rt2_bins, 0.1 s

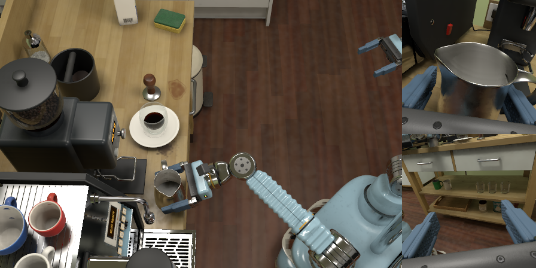R 380 -314 852, 37 91 -19, 93 -37 5, 94. L 462 534 955, 50 83 -24, 86 -52 -1, 94. Camera 1 809 2121, 38 -35 -86, -69 -73 -2

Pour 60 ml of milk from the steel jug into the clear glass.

0 128 128 128 128 128 128 0 128 128 128 128 128 128 0
